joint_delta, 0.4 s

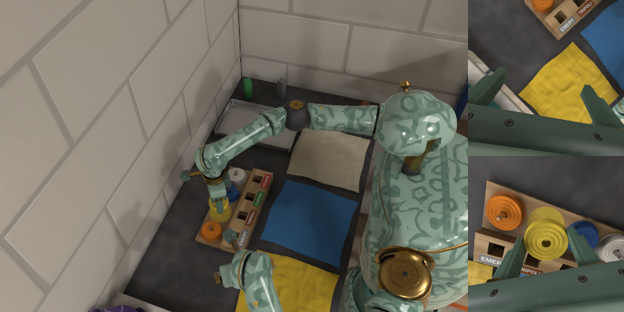R joints 101 2 -89 55 123 -110 60, 612 -11 884, -1 0 -100, 47 -88 -1, 60. L joints 92 71 -58 123 134 -102 25, 460 251 1009, 22 -37 -90, -87 -50 0, 110. Torso joints 225. Base. Camera 310 679 1987, 21 -61 -77, -96 -26 -5

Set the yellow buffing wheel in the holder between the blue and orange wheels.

R484502497506481516496498 B500500500
